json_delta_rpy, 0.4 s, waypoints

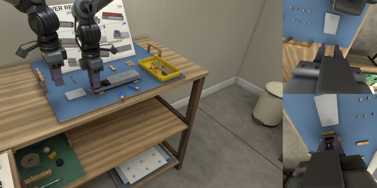R 273 104 51, 0 0 -100, 100 0 0, 29. L 277 241 109, 0 1 -100, -100 0 0, 31. Base. Camera -413 356 530, 65 -47 -60, -56 -83 4

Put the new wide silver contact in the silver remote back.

{"right": {"position": {"x": 0.0, "y": 0.0, "z": 6.0}, "rotation": {"roll": -0.1, "pitch": 6.7, "yaw": -0.5}, "grip": 0.00}, "left": {"position": {"x": -0.5, "y": -1.0, "z": -0.8}, "rotation": {"roll": -0.5, "pitch": -0.2, "yaw": 0.1}}, "base": {"forward": -0.6, "left": -0.1, "turn_left": 0.0}}
